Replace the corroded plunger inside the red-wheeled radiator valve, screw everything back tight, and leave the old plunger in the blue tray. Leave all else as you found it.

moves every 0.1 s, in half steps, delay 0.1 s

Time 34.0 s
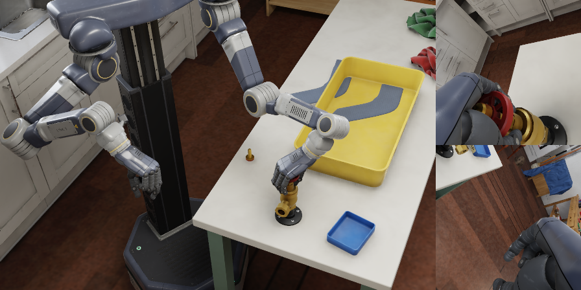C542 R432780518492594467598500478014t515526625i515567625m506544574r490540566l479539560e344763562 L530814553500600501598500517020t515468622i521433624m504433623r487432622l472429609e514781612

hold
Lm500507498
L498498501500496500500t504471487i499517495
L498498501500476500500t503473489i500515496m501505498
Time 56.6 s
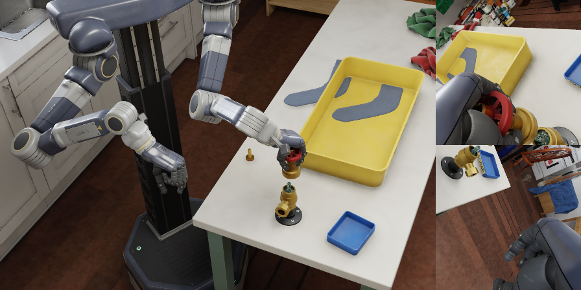C542 R451783524497594466600500492014t515526625i515567625m506544574r490540566l479539560e356763551 L532795555502600500414502449020t516469623i521434624m504434624r487436622l472434610e472777603

R593514539499480498500 L578494585506526487500e510548544
R593514539499480498500 L579494587506526487500e522552551
R592514537499480498500 L579496587506528487500e524548551
R594514536499480498500 L579496587504528485500
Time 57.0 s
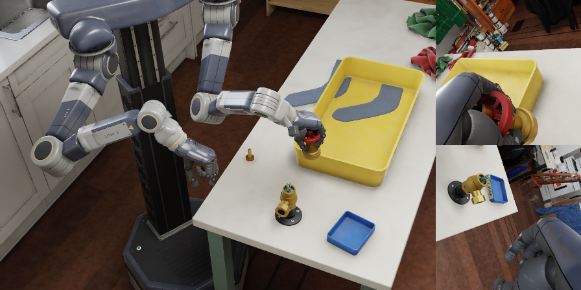C542 R472787532502594465600500507014t515526625i515567625m506544574r490540566l479539560e372763541 L548793572511599503407511466020t516469623i521434624m504434624r487436622l472434610e473786612

R594516536497478499500 L580494588503528486500t502479493i500515496
R592514537499478498500 L579494589503528486500
R591514536499480498500e583490488 L574496586501526487500
R591514536499480498500e584488492 L568496577501524487500t503480493i499513497
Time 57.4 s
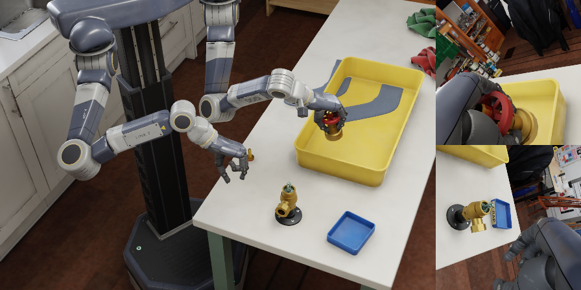C542 R493790539508594465597500523014t515526625i515567625m506544574r490540566l479539560e391762536 L567793590521598502403521487020t515469623i522434624m504434624r487436622l472434610e479795624

R591514536499480498500e584490500 L558494565501520487500
R589514537499480498500e584492507 L544494552501516490500
R587514533499480498500e580492512 L528496534500510493500t502481494i498512497
R580516531499482498500e575492515 L514496522499506496500
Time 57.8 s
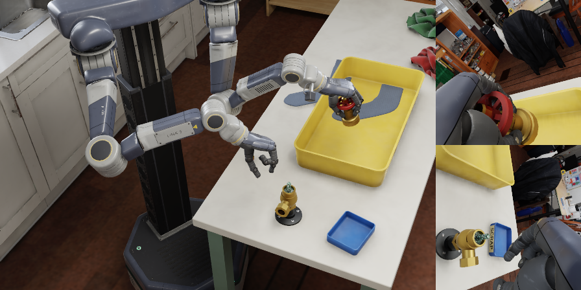C542 R514794547513593466593500537014t515526625i515567625m506544574r490540566l479539560e409760536 L580793604529596499404529502020t516469623i522434624m504434624r487436622l472434610e484800631

R562522524499486498500 L505496511
R540532517499490498500 Li499513497
R518540509
R503544505501498497500
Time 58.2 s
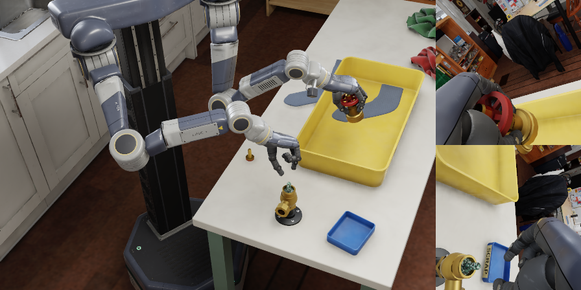C542 R529799552517593467588501547014t515526625i515567625m506544574r490540566l479539560e423759539 L583793607531595498405531505021t516470623i521434624m504434624r487436622l472434610e485800633

R497536499
R496524501
R496512501
hold
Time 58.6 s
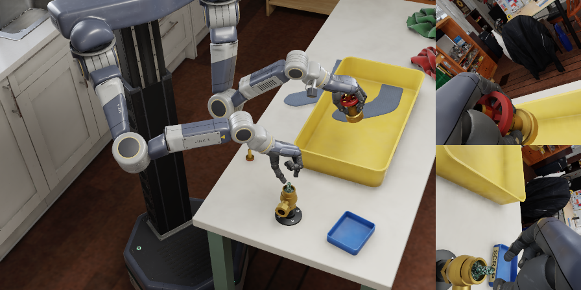C542 R529807553518593468588500548014t515526625i515567625m506544574r490540566l479539560e422763541 L583793607531595498405531505021t515470623i521434624m504435624r487436622l472434610e485800633

hold
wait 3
R496496501
R494496499 L496496501
hold
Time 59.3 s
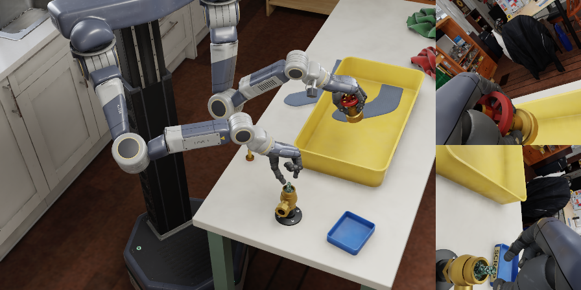C542 R529808552518593468588500548014t515526625i515567625m506544574r490540566l479539560e422764541 L583793607531595498405531505021t515470623i521434624m504434624r487436622l472434610e485800633

hold
hold
R498510504
R498520504
R498524504
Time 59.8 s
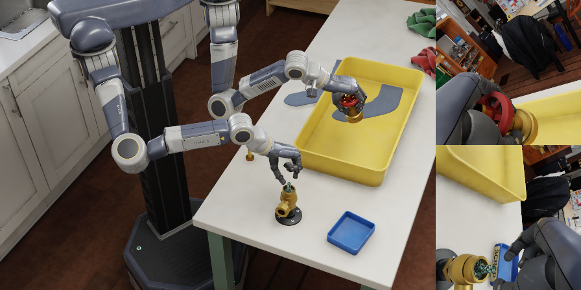C542 R529808552518593468588500548014t515526625i515567625m506544574r490540566l479539560e422764541 L583793607531595498405531505021t515470623i521434624m504435624r487436622l472434610e485800633

R497522502e501502502
R497518502e501500502
R496512501e501504502
R497506502e502504503 Le506502501
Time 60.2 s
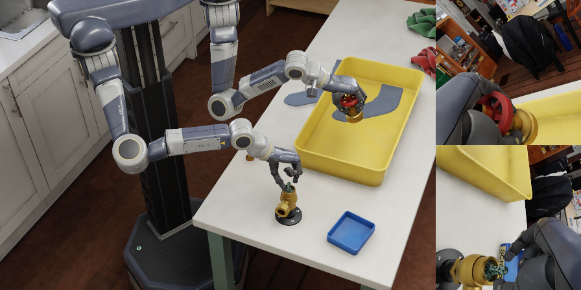C542 R529813553518593468588500548014t515526625i515567625m506544574r490540566l479539560e422765542 L583793607531595498405531505021t515470623i521434624m504435624r487436622l472434610e485800633

hold
hold
hold
Rt500506500i500497500
Rt500507500i500496500
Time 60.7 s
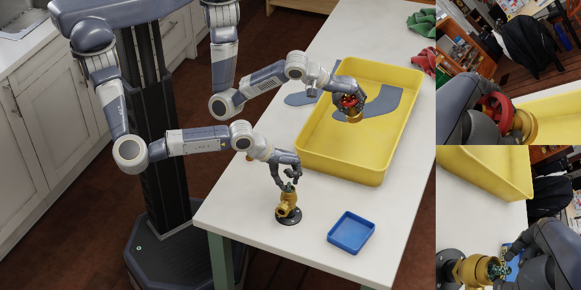C542 R529814553518593468588500548014t515526625i515567625m506544574r490540566l479539560e422766542 L583793607531595498405531505021t515470623i521434624m504435624r487436622l472434610e486801634

Ri500496500
Rt500505500i500496500
Rt500505500i500496500
Rt500500499i500496500
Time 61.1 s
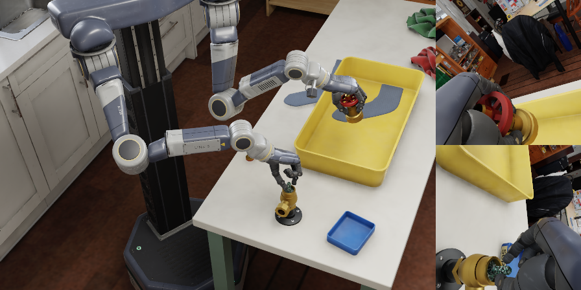C542 R529814553518593468588500548005t515533625i515563625m506544574r490540566l479539560e422766542 L583793607531595498405531505021t515470623i521434624m504435624r487436622l472434610e486801634

Rt500499499i500495500
Ri500495500
Ri500495500
Rt500501500i500498499
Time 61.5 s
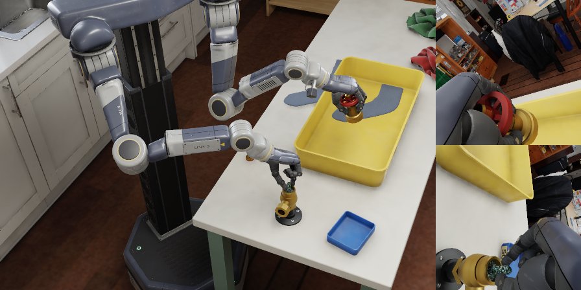C542 R529814553518593468588500548003t515532624i516558626m506544574r490540566l479539560e422766542 L583793607531595498405531505021t515470623i521434624m504435624r487436622l472434610e486801634

Rt501506499i501495498m500500499r500500499l500500499
Rt501510497i501491496m500500497r500500497l501500497
hold
Ri502491497m500500497r500500497
Rt501509498m500500497r500500497l501500497
Ri502490497m500500497
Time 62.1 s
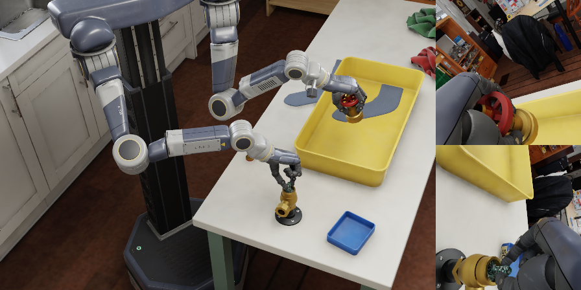C542 R529814553518593468588500548001t515534624i516556625m506544571r490540563l479539557e422766542 L583793607531595498405531505021t515470623i521434624m504435624r487436622l472434610e486801634

Rm500500497r500500497
Rt501512496i502487495m500500497r500500497l500500498
Rt502521492i503479491m500500497l500501498
Rt502522491i503478490m500500497r500501498
R496492501t501514495i501486494m500500497r499501498l500501498
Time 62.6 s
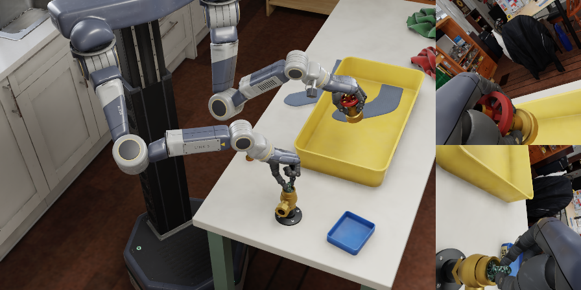C542 R529814553518593468588500548000t515535624i517556625m507544566r491540559l479539553e422766542 L583793607531595498405531505021t515470623i521434624m504435624r487436622l472434610e486801634

R497486502t501513496i500487495
R498476501t501515495i501484493m500501498r499501499l500501499
R498466501t502519493i504481492
R497462502t502522491i504479490r500502499
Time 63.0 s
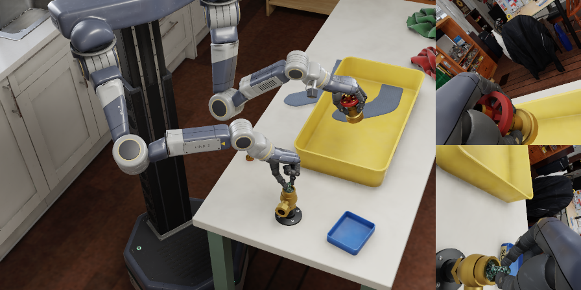C542 R529813553518593468588500548000t516535624i516555625m507544563r490541557l479540552e422765542 L583793607531595498405531505021t515470623i521434624m504435624r487436622l472434610e486801634

R494468502t501515494i501485493l500501499 Lt501481494i500512497m500504498
R496474501t501516493
R498482501t500498502i497503502m500499512r500498510l500498508
R498490501t501500502i499502502 Li499513496
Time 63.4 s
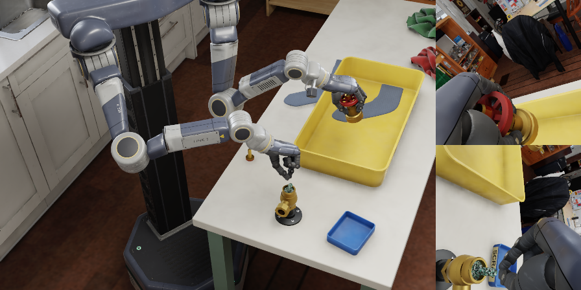C542 R529805553518593468588500548000t514541622i517550623m507545563r490543556l478542551e422763541 L583793607531595498405531505020t515470623i522434624m504435624r487436622l472434610e486801634

R497496502i500500502
Rt501504501
Rt501503500 Lt502479493i499513496
Rt501497500i499504500
